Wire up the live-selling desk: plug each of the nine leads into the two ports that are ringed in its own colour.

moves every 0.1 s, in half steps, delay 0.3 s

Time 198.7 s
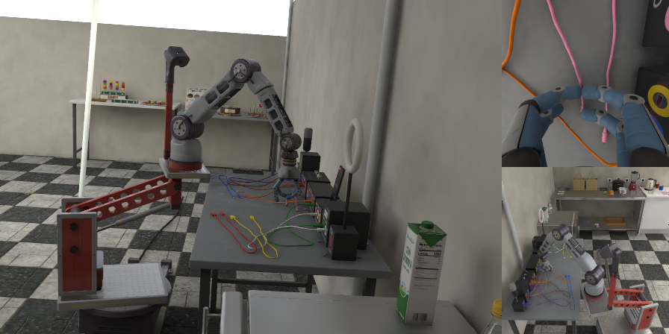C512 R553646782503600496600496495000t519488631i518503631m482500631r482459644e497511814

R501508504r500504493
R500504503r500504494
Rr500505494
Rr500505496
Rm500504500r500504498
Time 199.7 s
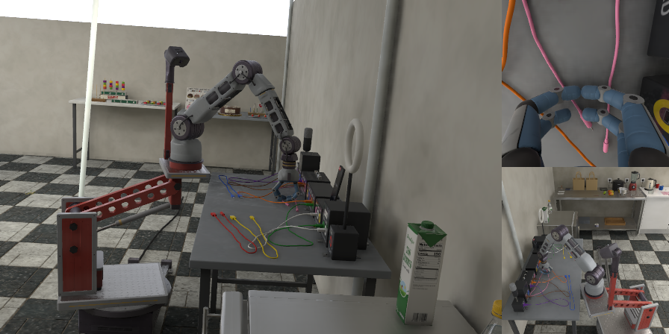C512 R553648784503600496600496495004t519487631i518507631m482508631r482477631e499512815

hold
Rr500498500
hold
hold
R500498500
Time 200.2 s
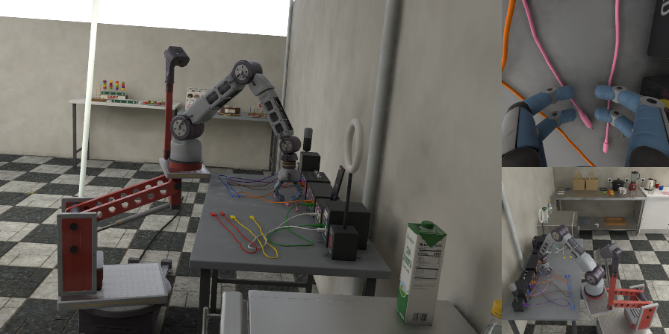C512 R553648784503600496600496495028t519478631i518522631m482522631r482478630e499512815

R499488499500500503500
R499476496500500506500
R500468492
R502470490501500504500
R500480492500500503500
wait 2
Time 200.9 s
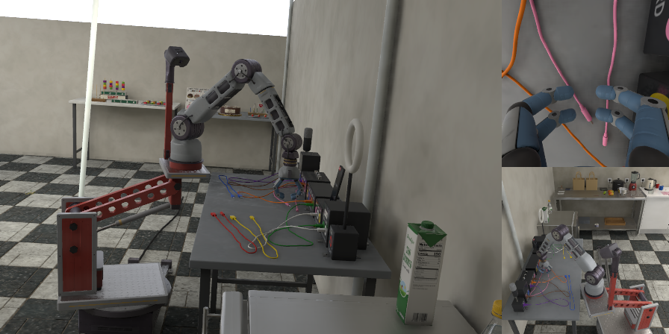C512 R553643783501600496600499495028t519478631i518522631m482522631r482478630e497510815

hold
R496506496500490500500t500504500i500498500m500498500r500502500
R492510488500480500500t500506500i500495500m500495500r500505500
R489516483500472500500m500495500
R489520483500466500500t500502498i500496498m500495498r500504498
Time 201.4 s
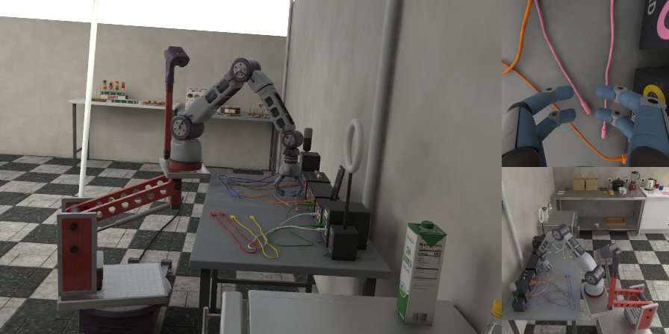C512 R553642782500600496600500497027t519478631i518522631m482522631r482478630e497510815

R492524488500462500500t500510494i500484491m500484491r500516491
R496524493500462500500t499500500i500499500m500499500r500501500
R499522499501466501500t500504499i500492497m500492497r500508497
R500518500500474500500t500495504i500507505m500507505r500493505
R500514500500484500500t500497502i500505503m500505503
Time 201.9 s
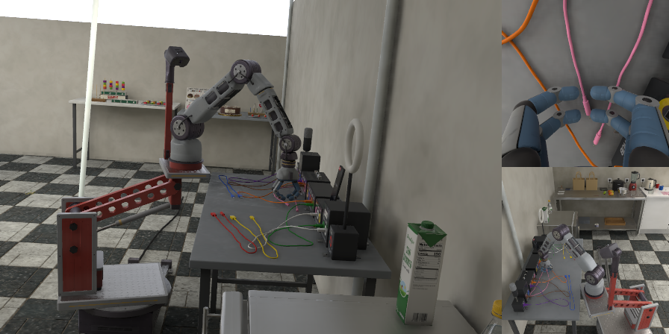C512 R551647778501600496597500526005t519488627i518509626m482509626r482491626e497512812

R500510500m500506503
R500506500
hold
hold
Rt500506500i500496500m500496500r500503500
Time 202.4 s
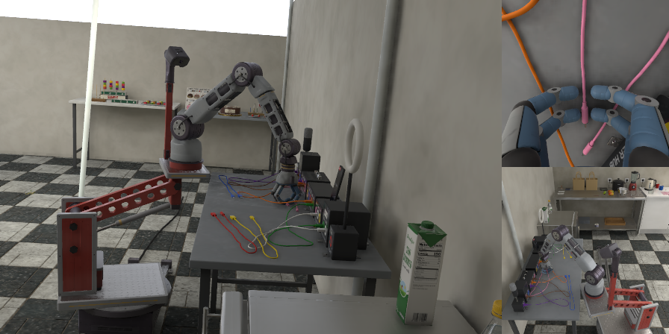C512 R551650778501600497592500538017t518483631i518516631m482516631r482484631e499514811

Ri500495500m500495500r500505500
Rt500506500i500495500m500495500
Rt500504500i500495500m500495500r500505500
Rt500503500i500495500m500495500r500505500
Rt500503500i500495500m500495500r500505500
Rt500504500i500495500m500500499r500499500
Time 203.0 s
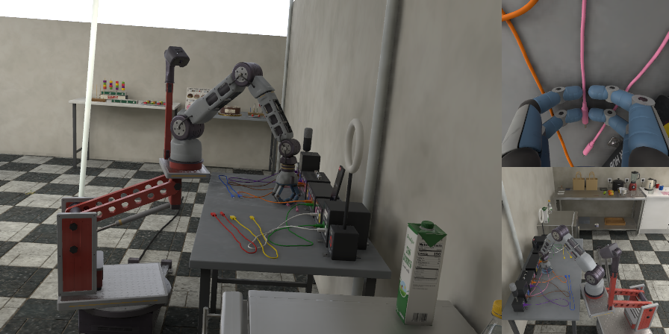C512 R551650778501600497593500538005t518490631i518511631m482511631r482489631e499514811

Rt500504500i500495500m500500499r500499499
Rt500505499i500494499
Rt500501499i500496499
Rt500505496i500492495m500494497r500507497
hold
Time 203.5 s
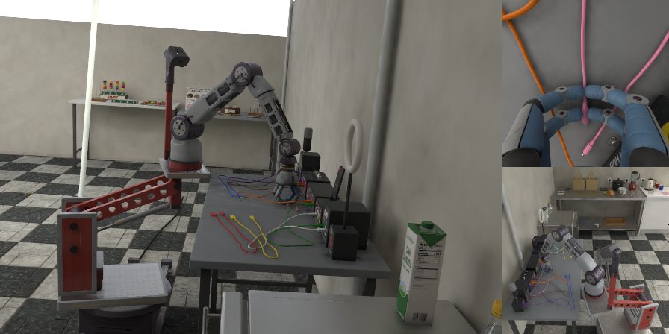C512 R551650778501600497593500538000t518493633i518507632m482510631r482489631e499514811

Rm500494497
Rt500506496i500492495m500493497r500507497
R500500500t500506495i500491494m500492496r500508496
R500492500t500507495i500490494m500491496r500509496
R500484500i500490493m500490495r500510495
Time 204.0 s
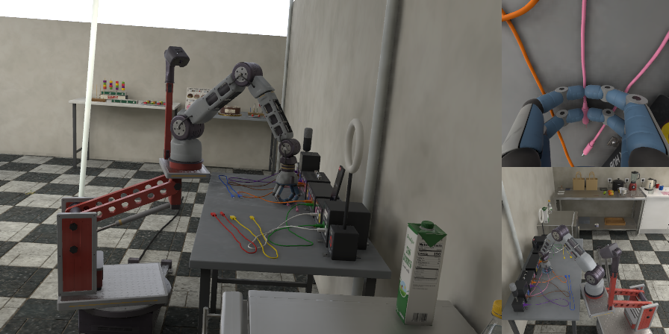C512 R551650778501600497593500538000t518493632i518507632m482510631r482489631e499514811

R500472503500490500500t500508494i500489492m500490494
R501466507500480500500i500488492m500489493r500511493
R504456513501466499500t500509494i500487492m500488493r500512493
R505452520501454499500t500509493i500486491m500487492r500513492
R502448531501444499500t500510493r500514492
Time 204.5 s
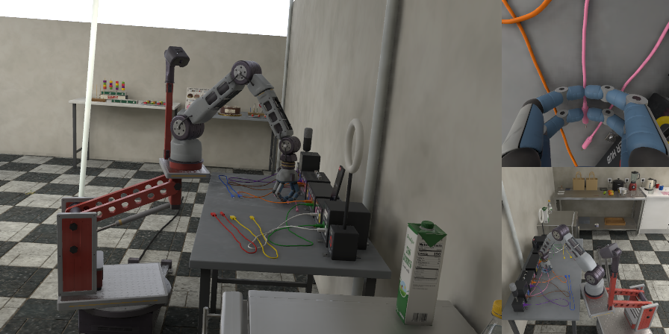C512 R551645779501600497590500544000t518493632i518507632m482510631r482489631e497511813

R497454547500440500500i500485490m500486491r500514491
R485468560500438500500t500511492i500484489m500485490r500515490
R478484570501436501500m500484490r500516490
R482498572503436500500t500512491i500483488m500484489
R495508568503438500500i500482487m500483488r500517489
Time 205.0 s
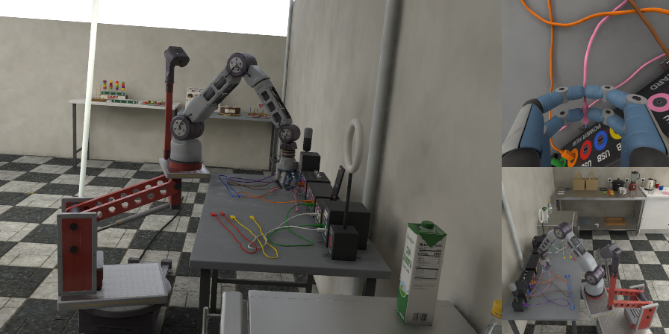C512 R550634788503600498560500580000t518493632i518507632m482510631r482489631e491503820

R515516551503442500500t500513491i500481487m500482488r500518488
R531520536503446500500t500513490i500481486m500481487r500519488
R539520521501458499500t500514490i500480485r500520487
R536514512500470500500t500514489m500480486r500520486
R530512505500484500500t500515489i500479484r500521486
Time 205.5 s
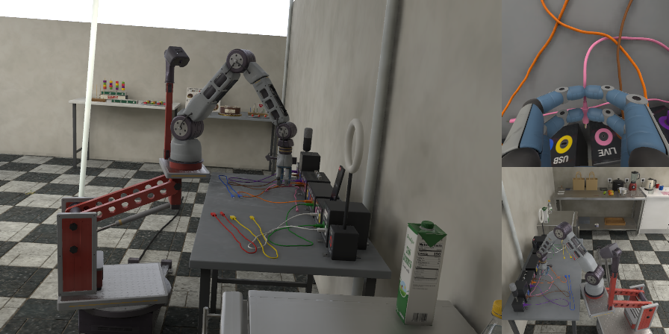C512 R552637804503600502508498600000t518493632i518507631m482510631r482489631e492502826

R523508501i500478483m500479484r500522485
R511504500t500515488m500478484r500522484
Rt500516488i500477482r500523484
Rt500516487i500476481m500477483r500524483
Rt500517487m500476482
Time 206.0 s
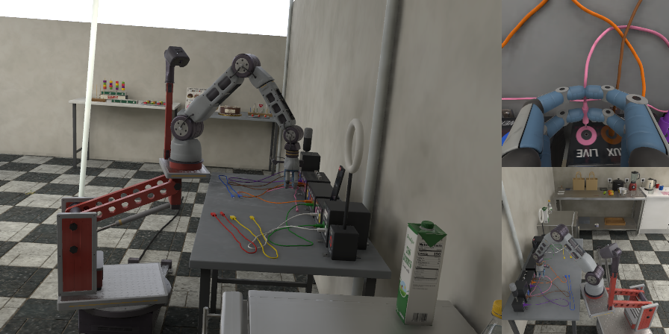C512 R557639805503600502498498600000t518493632i518507631m482510631r482489631e497506826

R500500500t500517486i500475479m500475481r500525481
R506500500t500518486i500474479
R511500500500500503500t500518485i500473478m500474480r500526480
R516500502m500473479
R514500500t500519484i500472476m500473478r500527478
R513500502m500472478r500528478
R511502500t500520483i500471475m500472477r500528477
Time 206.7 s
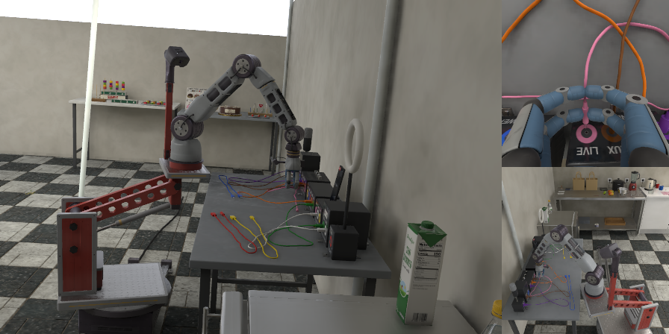C512 R559639805502600502498498600000t518493632i518507631m482510631r482489631e498507826

R511500500m500471476r500529477
R513500499t500521482i500470474m500471475r500530476
R513500499i500470473m500470475r500530475
Rt500521481i500469472m500470474r500531474
Rt500522481i500469471m500469473
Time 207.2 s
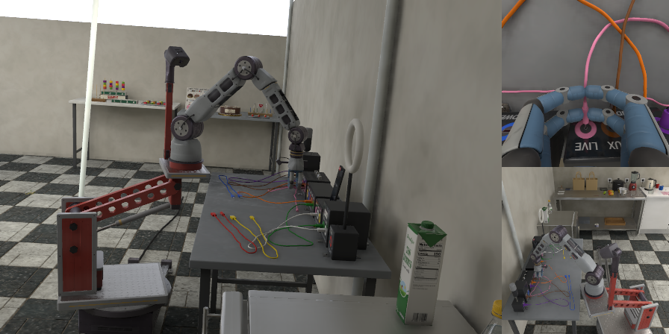C512 R562639805502600502498498600000t518494632i518506631m482510631r482489631e500508826

Rt500522480m500469472r500531473
Ri500468470m500468472r500532472
R503500500t501523479i500468469m500468471r500532471
R507500499i500467468m500467470r500533471
R513500499t500524478i500467467m500467469r500533470
R518500499i500466467m500466468r500534469
R520498501i500466466m500466467
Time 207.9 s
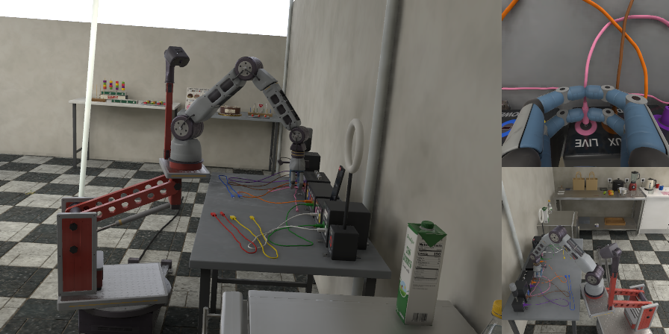C512 R563639805502600502498498600000t519494631i518506631m482510631r482489631e500508826

R523498501t500524477i500466465m500466466r500534468
R520498501i500465464m500465465r500534467
R520498501t500525476
Rt500525475i500465463m500465464r500535466
Rt500526475i500464462m500464463r500535465
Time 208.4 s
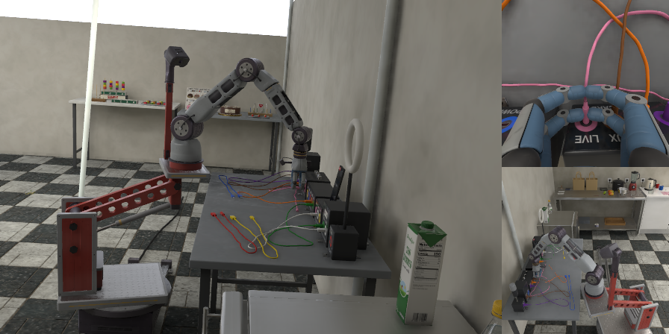C512 R565639805501600502499498600000t519494631i518506631m482509631r482490630e502510826

Rt499526474i500464461r500536464
Rm500464462
hold
Ri500464461
R514498500
R506498500
R500498500
Rr500536463
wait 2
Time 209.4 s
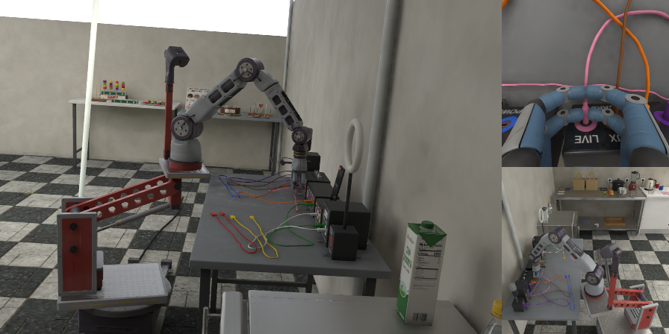C512 R565639805502600502499498600000t518494631i518506631m482509631r482490630e501509826

R503498500t500524478i500467466m500466466r500534468
R504498502500498500500t500512488i500480483m500479482r500521483
Rt500496497i500501497m500498496r500502497
Rt500490499i500510499m500507499r500494500
R504498499t500490500i500512500m500508500r500493500
R501496499t500492501i500512502m500509501r500493501
R493488498t500497501i500505501m500504501r500497501
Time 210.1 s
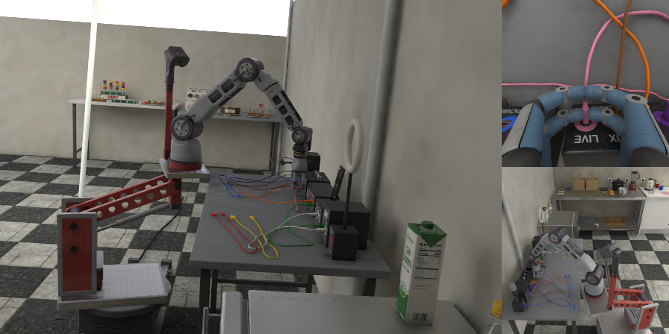C512 R565639805502600502498498600001t518490629i518507629m482510629r482489630e502509827

R486474500500502500500i500500501m500501500
R475464494500510500500t500501500m500499500r500501500
R468464483499520501500i500499500
R470478454499532501500m500499500
R478496424499542501500
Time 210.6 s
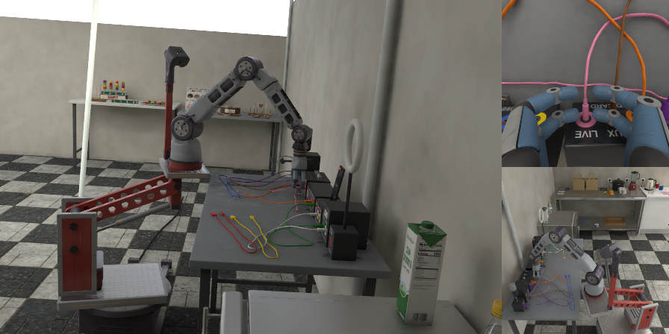C512 R564635805502600502499498600018t518483631i518517631m482517630r482483631e498506827

R486514398499550501500
R489522392500556503500
R492534401500554503500
R493540416499548501500
R499542441499538501500
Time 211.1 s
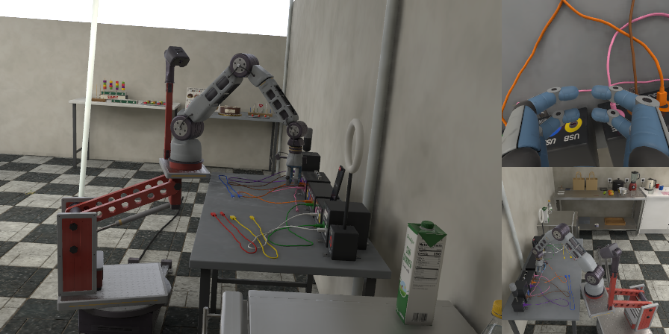C512 R558634786501600501537499593016t518484630i518516631m482516630r482484631e496508818

R504534461499528501500
R503520480499516501500
hold
R500500500
hold
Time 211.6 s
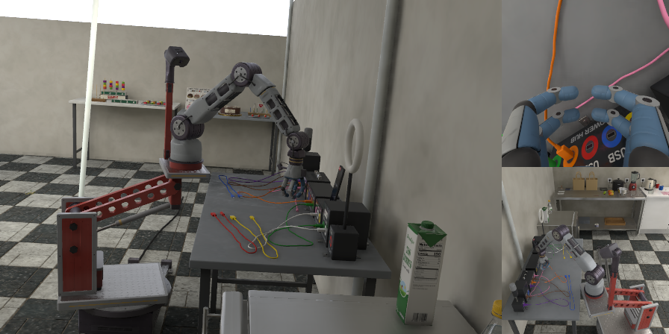C512 R558642772500600501562500578016t518484630i518516631m482516630r482484631e499516808

hold
R504508502t500499500i500501500m500501500r500499500
R507518502
R508526500
R507528499t500499500i500501500
R506526500
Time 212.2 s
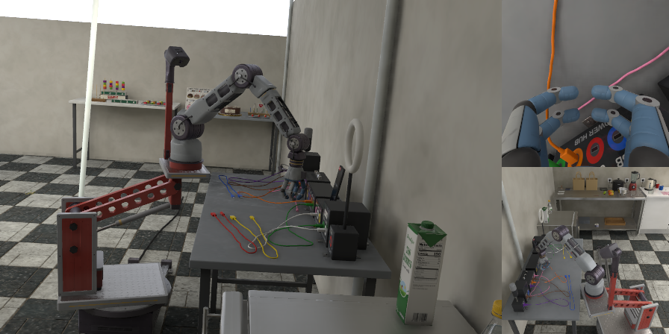C512 R558643772500600500563500578017t518483630i518517631m482517630r482483631e500517808

R501522501
R501516501
R500512500
R499508501499506499500
R493502501499514499500
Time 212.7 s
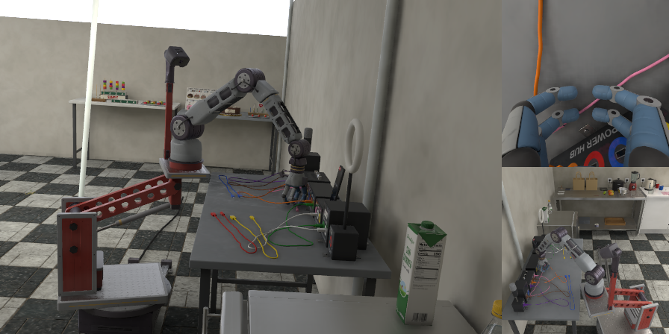C512 R559650772499600500563500578019t518482630i518518631m482517630r482483631e502521807

R489502505500526500500
R487502507500536500500r500499500
R488502508500544500500
R490502507500544500500
R494502505500536500500
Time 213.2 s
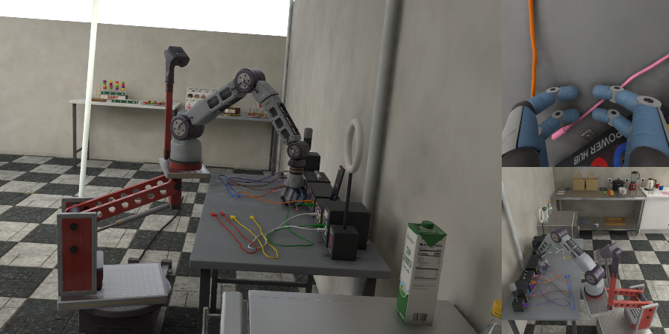C512 R558651772500600500572500569019t518482630i518517630m482517630r482483630e502520807

R496500504500524500500m500501501
R497500503500514500500
hold
R500502500
hold
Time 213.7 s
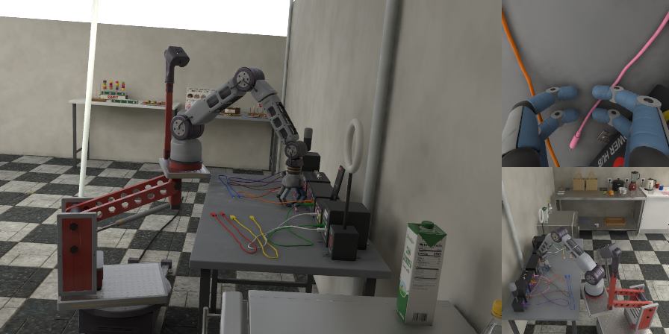C512 R556651774500600500589500545019t518482630i518517630m482517631r482482630e501519808

hold
Rt500504500i500497500m500497500r500503500
Rt500505500i500495500m500495500r500505500
hold
Rt500503500i500495500m500495500r500505500
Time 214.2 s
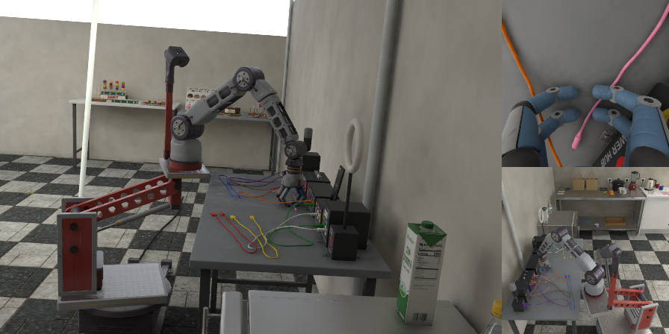C512 R556651774500600500590500544018t518483630i518517630m482517631r482483630e501519808

Rt500503500i500495500m500495500r500505500
Ri500495500m500495500r500505500
Rt500503500i500495500m500495500r500505500
Rt500503500i500495500m500495500r500505500
Rt500504500i500495500m500495500r500505500
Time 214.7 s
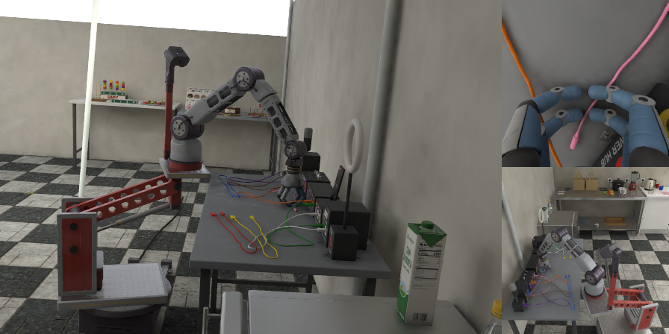C512 R556651774500600500590500544006t518489630i518511630m482511630r482489630e501519808

Rt500504500i500495500m500495500r500505500
Rt500504500i500495500m500494499r500506499
Rt500505500i500494500m500494499r500501499
Ri500494499m500499499
Rt500506499
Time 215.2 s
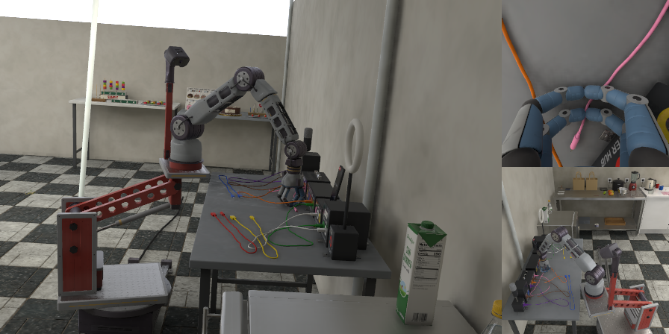C512 R556650774500600500590500544000t518493631i518506632m482507632r482493632e501519808

Rt500502498i500497498m500497498r500503498
Rt500504496i500493495m500493496r500507496
Rt500506495i500489493m500489494r500511494
Rt500508494i500487492m500487492r500513492
Ri500487492
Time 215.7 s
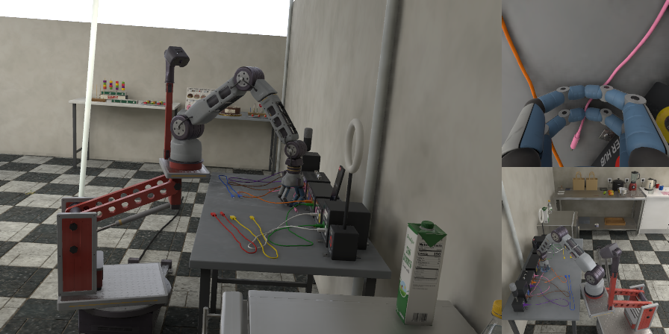C512 R556650774500600500590500544000t518494632i518506632m482507632r482492632e501519808

hold
R497502503
R491496511500502500500
R484492524500506500500
R479490539500508500500
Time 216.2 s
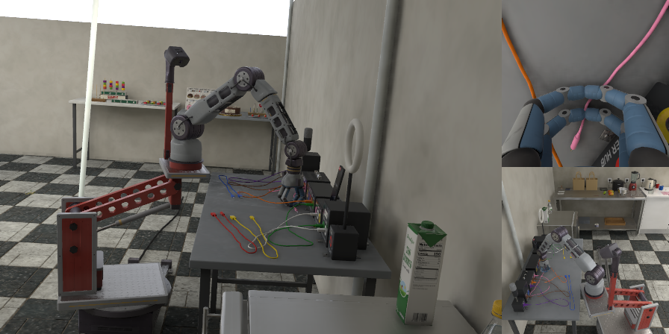C512 R556650774500600500590500544000t518494631i518505631m482506631r482492631e501519808

R477494549500510500500
R480500555500512500500
R484502553500510500500
R490504545501508501500
R493502531501506501500
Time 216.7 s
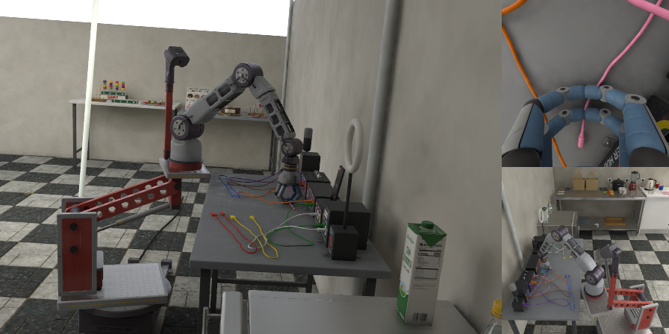C512 R551649783500600500593500537000t518494631i518505631m482506631r482492631e499513813

hold
hold
hold
hold
R500502500
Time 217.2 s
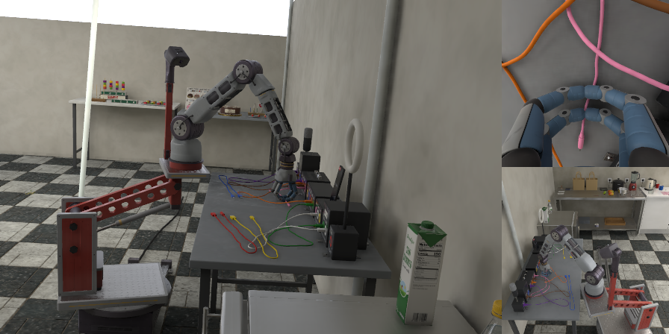C512 R550650790500600500594500533000t518494631i518505631m482506631r482492631e499512816

Rt500505496i500491494m500492494r500509494
Rt500497498i500501497m500501497r500500497
Rt500490500i500510499m500509499r500493499
Rt500490501i500512500m500510500r500491500
R500498500t500493501m500511501r500490501
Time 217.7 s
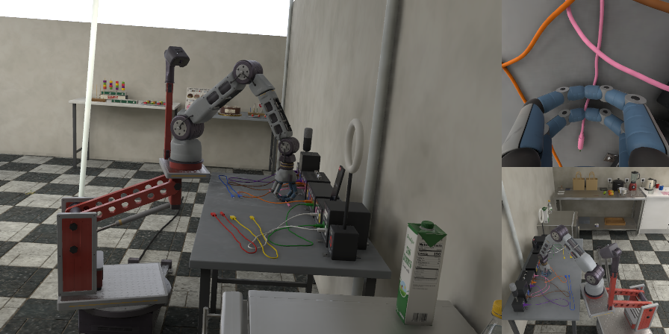C512 R550650790500600500594500533000t518493630i518505631m482507631r482492631e499512816

R502490496i500505501m500505501r500495501
R502480490r500499500
R505474476499504499500m500499500
R508474465497508500500
R511476451496512498500
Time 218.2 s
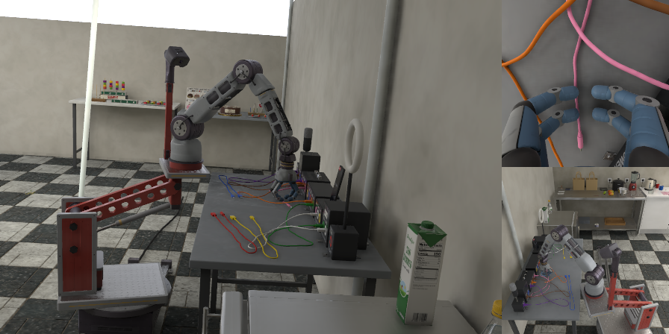C512 R550648789500600500594500533016t518484631i518516631m482517631r482483631e498511816

R512478445496514498500
R511484448496514498500
R510490461497512500500
R505496479
hold
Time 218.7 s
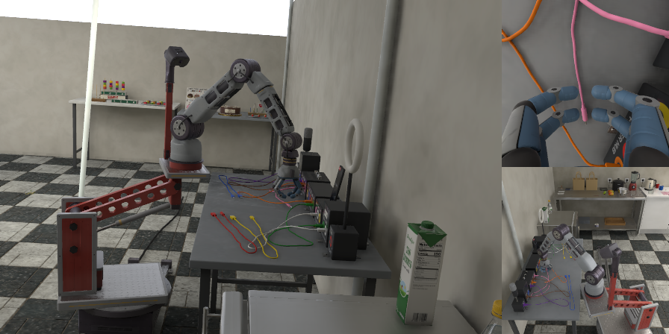C512 R552642778501600497597500523017t518484631i518516631m482516631r482483631e496511813

R500500500
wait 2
R497514497500492500500
R495528494500484500500
R494536497500480500500
R497530500500480500500
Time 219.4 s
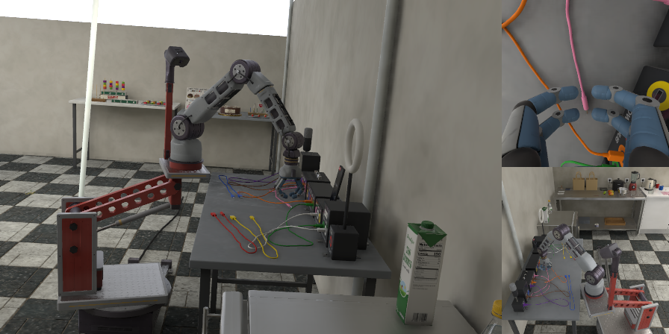C512 R553642775501600497598500521017t518484631i518516631m482516631r482483631e497512811

R500526500
R501520499
R500510500
hold
hold
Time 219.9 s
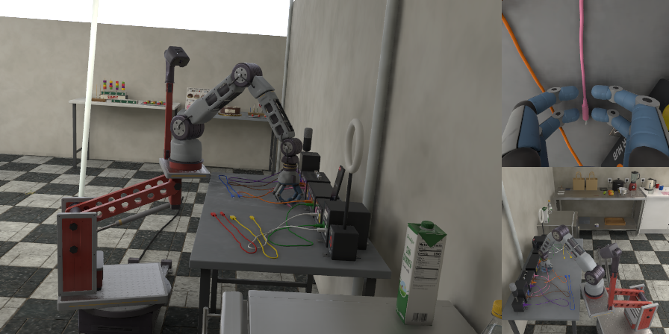C512 R552649774501600497594500534017t518484631i518516631m482516631r482483631e499516809

hold
Rt500503500i500496500m500496500r500504500
Rt500505500i500495500m500495500r500505500
Ri500495500m500495500r500505500
Rt500504500i500495500m500495500r500505500
Rt500503500i500495500m500495500r500505500
Rt500503500i500495500m500495500r500505500
